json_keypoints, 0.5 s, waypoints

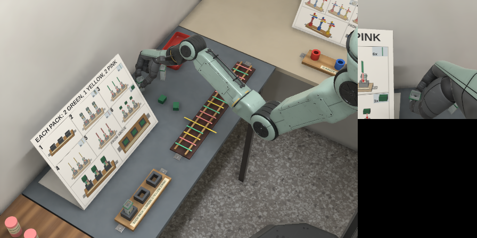R 773 -138 116, 26 42 -87, 85 -53 0, 4, tips 19 39 148, 21 69 150, 8 54 75, -13 52 67. Base. Camera 132 928 1449, 26 -57 -78, -90 -43 1
{"arm": {"points": [741.4, -188.5, 219.9, 762.5, -131.4, 115.8, 783.1, -144.2, 115.8], "thumb": [19.3, 38.6, 148.1], "index": [21.5, 69.4, 150.0], "middle": [8.2, 54.4, 75.5], "ring": [-13.4, 51.8, 67.1]}, "base": [0.0, 0.0, 0.000]}

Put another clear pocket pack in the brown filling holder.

{"arm": {"points": [726.2, -170.8, 324.0, 744.7, -112.7, 220.2, 762.5, -121.8, 220.2], "thumb": [20.3, 46.6, 146.0], "index": [22.4, 61.1, 147.0], "middle": [8.2, 54.4, 75.3], "ring": [-13.3, 51.8, 67.0]}}
